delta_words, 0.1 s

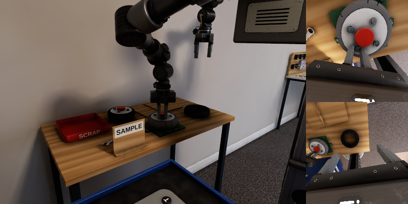R 286 84 1144, 0 100 0, 76 0 65, 110. L 47 341 851, 0 100 0, 99 0 10, 19. Base. Camera 1255, 0 30 95, 100 -1 0

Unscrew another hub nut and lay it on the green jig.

R right 0 L left 1 up 1 cw 31 open 9 B500500500
